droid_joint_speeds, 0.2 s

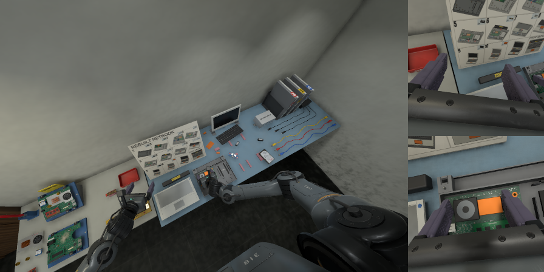R joints 15 28 -83 82 29 -48 -119, 393 -121 31, 61 0 -79, -1 -100 0, 84. L joints 4 59 -51 117 3 -30 -129, 446 209 232, 71 -32 -63, -42 -91 0, 94. Torso joints 653. Base. Camera 217 -29 966, 41 -21 -89, -45 -89 0

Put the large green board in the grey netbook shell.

[0.00, 0.00, 0.00, 0.00, 0.00, 0.00, 0.00, 0.00, 0.00, 0.00, 0.00, 0.00, 0.00, 0.00, 0.00, 0.00, 0.000, 0.000, 0.000, 0.00]
